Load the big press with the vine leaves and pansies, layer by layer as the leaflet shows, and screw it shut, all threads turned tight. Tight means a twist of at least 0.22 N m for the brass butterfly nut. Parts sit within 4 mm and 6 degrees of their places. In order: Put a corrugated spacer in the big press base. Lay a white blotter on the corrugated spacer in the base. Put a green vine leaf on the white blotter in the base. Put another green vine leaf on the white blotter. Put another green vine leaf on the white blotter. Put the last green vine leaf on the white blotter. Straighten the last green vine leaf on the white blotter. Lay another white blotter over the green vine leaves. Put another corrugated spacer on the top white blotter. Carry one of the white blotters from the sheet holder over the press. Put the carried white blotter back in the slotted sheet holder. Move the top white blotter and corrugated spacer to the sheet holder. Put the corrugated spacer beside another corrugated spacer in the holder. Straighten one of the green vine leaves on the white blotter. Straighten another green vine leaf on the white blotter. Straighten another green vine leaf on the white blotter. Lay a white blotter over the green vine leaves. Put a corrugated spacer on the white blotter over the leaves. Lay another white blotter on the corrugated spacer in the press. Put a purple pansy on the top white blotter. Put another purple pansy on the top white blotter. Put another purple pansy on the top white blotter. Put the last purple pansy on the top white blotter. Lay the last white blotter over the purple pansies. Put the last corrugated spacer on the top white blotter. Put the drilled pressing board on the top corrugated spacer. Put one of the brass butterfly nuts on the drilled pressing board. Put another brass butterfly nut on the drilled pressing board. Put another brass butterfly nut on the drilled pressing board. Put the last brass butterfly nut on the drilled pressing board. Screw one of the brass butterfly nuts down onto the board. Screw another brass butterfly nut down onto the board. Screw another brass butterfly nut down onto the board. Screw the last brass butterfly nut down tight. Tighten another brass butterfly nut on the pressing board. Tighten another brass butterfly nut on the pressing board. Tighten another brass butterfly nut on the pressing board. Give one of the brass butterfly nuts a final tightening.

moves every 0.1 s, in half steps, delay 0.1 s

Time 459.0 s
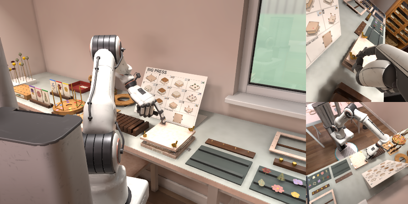C523 R486647541501600502582500443000t547611634i542660671m508557591r486554583l469554577e457538460

R490500548i498496501
R518498546i500496502
R540498531i501496502
R554498507
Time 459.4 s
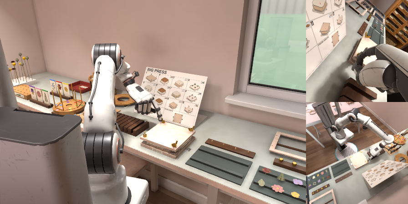C523 R485648550501600501582499442000t547611634i538656673m508557591r486554583l469554577e456547467

R550498480i503500500
R534498457i503503499
R510498447
R483498450i501504498
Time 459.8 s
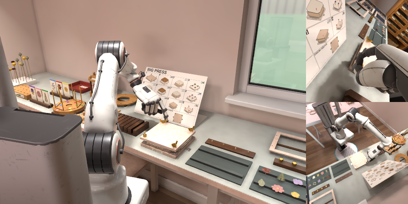C523 R493648547500600501582500443000t547611634i541652674m508557591r486554583l469554577e460544465

R462498465i499504498
R449498490
R453498517i497500500
R469500540
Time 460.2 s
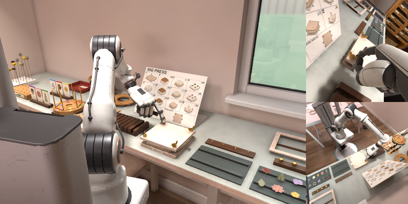C523 R487648541501600502583501444000t547611634i543659671m508557591r486554583l469554577e457538460

R494500549i498496501
R520498547i500496502
R540496531i501496502
R546494509i503498501
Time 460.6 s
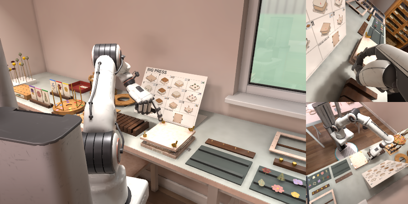C523 R485648551501600500582500442000t547611634i538655672m508557591r486554583l469554577e456547467

R544494489i503500500
R530494477
R518496478i502504498
Ri501504498
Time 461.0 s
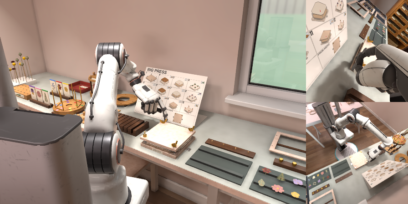C523 R493647549500600501582500443000t547611634i541652674m508557591r486554583l469554577e460546466

R503498494i500505498
hold
Ri499504499
R500490497i499503499
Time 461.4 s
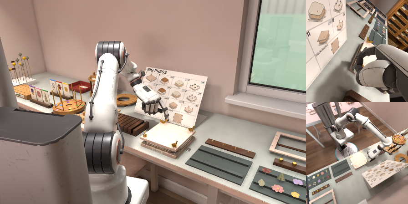C523 R493647548500600501582500443000t547611634i542655672m508557591r486554583l469554577e460544465

R497474497499502499500i499503499
R508464485
R534472460i499501500
R563482436i500499501
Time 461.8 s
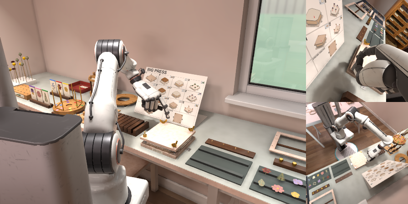C523 R495642546501600501582499443000t547611634i541658671m508557591r486554583l469554577e460543464

R580492419i500498501
R583496414
R584498411
R578502416
